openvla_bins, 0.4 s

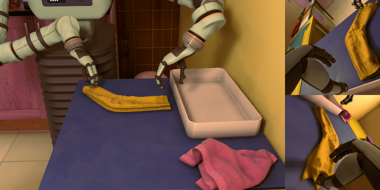R -182 -48 1002, 7 92 40, 59 28 -76, 46, tips 13 10 104, 18 69 105, 4 68 105. L 84 -37 844, 1 88 47, 93 -18 31, 50, tips 12 -8 105, 18 -71 105, 3 -71 105. Base. Camera 1271, -1 -88 -48

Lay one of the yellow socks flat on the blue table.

129 144 138 128 126 127 147 128 128 128 128 128 128 128 128 128 128 128 128 128 128 128 160 128 128 128 128 128 128 128 128 128 128 128 128
